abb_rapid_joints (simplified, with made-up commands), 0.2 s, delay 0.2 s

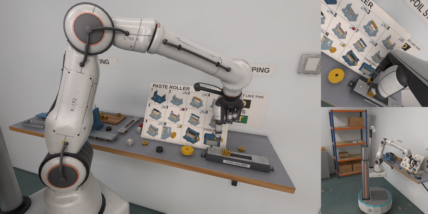R joints 39 9 101 18 65 -91, 554 -257 119, -4 -1 -100, 95 30 -4, 5, tips 21 47 176, 23 82 178, 10 64 89, -15 61 80, -31 60 72. Torso joints 355. Base. Camera -119 -447 452, 76 56 -33, 60 -80 2
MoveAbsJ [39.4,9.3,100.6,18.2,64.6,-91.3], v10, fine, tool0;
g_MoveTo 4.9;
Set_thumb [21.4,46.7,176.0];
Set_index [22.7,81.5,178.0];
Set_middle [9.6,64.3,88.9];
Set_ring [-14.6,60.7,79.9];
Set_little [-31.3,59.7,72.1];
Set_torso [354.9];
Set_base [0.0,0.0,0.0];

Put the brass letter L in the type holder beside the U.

MoveAbsJ [43.8,18.8,92.3,17.4,65.7,-95.6], v200, fine, tool0;
g_MoveTo 0.0;
Set_thumb [22.4,60.3,172.1];
Set_index [24.6,68.6,173.4];
Set_middle [9.5,63.6,89.1];
Set_ring [-14.9,60.8,79.9];
Set_little [-30.5,59.3,72.5];
Set_base [0.0,-0.1,0.0];
